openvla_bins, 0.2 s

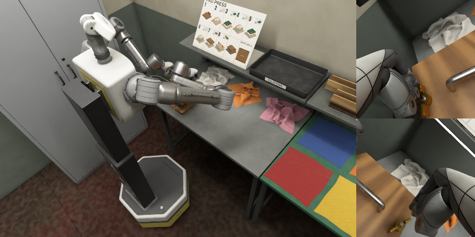R 90 -234 1619, 14 64 76, 58 -67 46, 0, tips 23 48 87, 19 51 134, 7 47 80, -11 44 72. L -46 -301 1766, 13 63 76, -62 65 -43, 0, tips 22 -48 87, 18 -53 135, 6 -47 81, -11 -43 72. Base. Camera 2050, -14 -64 -76

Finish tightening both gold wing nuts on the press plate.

128 128 128 128 128 128 0 128 128 128 128 128 128 128 128 128 128 128 128 128 128 128 128 128 128 0 128 128 128 128 129 127 128 128 128 128 128 128 128 128 128
